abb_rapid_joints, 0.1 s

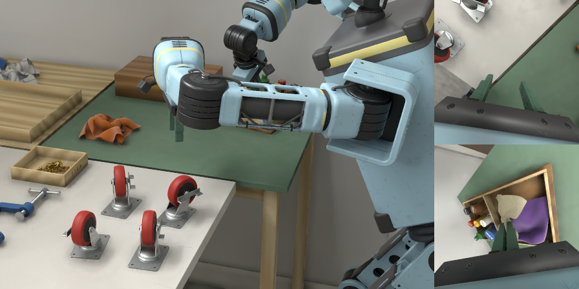R joints 137 33 -121 108 97 -96 81, 454 -256 951, -10 -48 -87, 19 85 -49, 3. L joints 123 34 -95 95 96 -89 -83, 528 156 983, 1 0 -100, 59 -81 1, 58. Torso joints 421. Base. Camera -161 1634 1748, 33 -84 -44, -93 -37 1
T_ROB_R: MoveAbsJ [136.5,32.6,-121.0,107.6,97.5,-95.8,81.0], vmax, fine, tool0;
T_ROB_R: g_MoveTo 2.9;
T_ROB_L: MoveAbsJ [123.1,33.5,-94.6,95.0,96.0,-88.9,-82.9], vmax, fine, tool0;
T_ROB_L: g_MoveTo 57.8;
Set_torso [420.6];
Set_base [0.0,0.0,0.0];

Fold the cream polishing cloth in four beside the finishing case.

T_ROB_R: MoveAbsJ [134.7,30.3,-120.9,106.1,97.2,-95.4,81.6], vmax, fine, tool0;
T_ROB_R: g_MoveTo 0.0;
